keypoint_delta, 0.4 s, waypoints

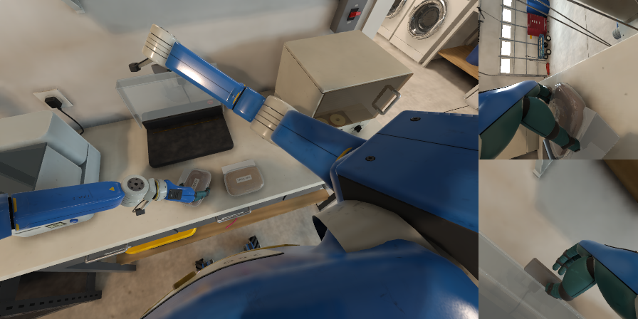R -244 380 621, -11 91 39, -25 -40 88, 29, tips 15 25 124, 21 68 125, 4 69 125. L -167 661 273, 18 78 59, -96 0 29, 81, tips 16 1 126, 20 -96 127, 4 -94 126. Camera 688, 0 85 52, 100 0 0

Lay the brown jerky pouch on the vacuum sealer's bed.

R500500498500502499498496507t500500499i500500500m500500500 L500460500518500494480501507t500472502i500515502m500513499
